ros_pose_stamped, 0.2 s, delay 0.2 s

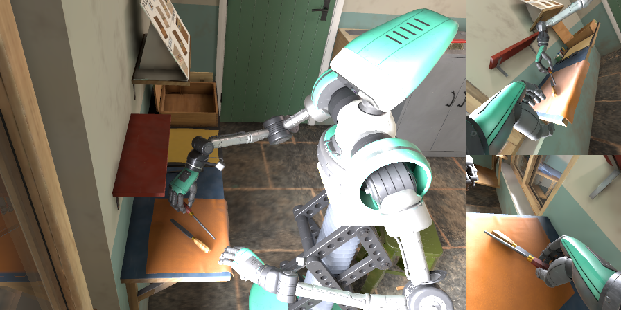R 519 -54 73, -7 9 -99, 71 70 1, 14, tips 15 34 124, 20 63 126, 4 62 125, -13 61 121, -28 59 109. L 361 191 74, 31 -36 -88, -57 67 -47, 54, tips 14 -12 124, 21 -81 125, 4 -82 125, -13 -82 122, -27 -85 109. Base. Camera 488 904 1063, -9 -78 -62, -100 6 7
right_pose: {position: {x: 0.5188, y: -0.0539, z: 0.0734}, orientation: {x: -0.387, y: -0.920, z: -0.027, w: 0.050}}
right_gripper: {position: 0.0137}
right_thumb: {thumb_x: 0.0153, thumb_y: 0.0338, thumb_z: 0.1239}
right_index: {index_x: 0.0204, index_y: 0.0626, index_z: 0.1256}
right_middle: {middle_x: 0.0040, middle_y: 0.0623, middle_z: 0.1246}
right_ring: {ring_x: -0.0127, ring_y: 0.0613, ring_z: 0.1210}
right_little: {little_x: -0.0280, little_y: 0.0591, little_z: 0.1093}
left_pose: {position: {x: 0.3611, y: 0.1912, z: 0.0743}, orientation: {x: -0.338, y: 0.909, z: -0.229, w: 0.086}}
left_gripper: {position: 0.0544}
left_thumb: {thumb_x: 0.0145, thumb_y: -0.0123, thumb_z: 0.1241}
left_index: {index_x: 0.0210, index_y: -0.0814, index_z: 0.1252}
left_middle: {middle_x: 0.0041, middle_y: -0.0820, middle_z: 0.1249}
left_ring: {ring_x: -0.0129, ring_y: -0.0821, ring_z: 0.1215}
left_little: {little_x: -0.0274, little_y: -0.0847, little_z: 0.1092}
base: {forward: 0.0000, left: 0.0000, turn_left: 0.000}

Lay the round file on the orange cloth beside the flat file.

right_pose: {position: {x: 0.5232, y: -0.0529, z: 0.0422}, orientation: {x: -0.327, y: -0.943, z: -0.025, w: 0.051}}
right_gripper: {position: 0.0000}
right_thumb: {thumb_x: 0.0158, thumb_y: 0.0582, thumb_z: 0.1139}
right_index: {index_x: 0.0205, index_y: 0.0460, index_z: 0.1195}
right_middle: {middle_x: 0.0045, middle_y: 0.0563, middle_z: 0.1225}
right_ring: {ring_x: -0.0118, ring_y: 0.0581, ring_z: 0.1203}
right_little: {little_x: -0.0280, little_y: 0.0590, little_z: 0.1093}
left_gripper: {position: 0.0547}
left_thumb: {thumb_x: 0.0146, thumb_y: -0.0120, thumb_z: 0.1241}
left_index: {index_x: 0.0210, index_y: -0.0816, index_z: 0.1252}
left_middle: {middle_x: 0.0041, middle_y: -0.0822, middle_z: 0.1249}
left_ring: {ring_x: -0.0128, ring_y: -0.0823, ring_z: 0.1215}
left_little: {little_x: -0.0273, little_y: -0.0847, little_z: 0.1093}
base: {forward: 0.0001, left: 0.0002, turn_left: 0.000}
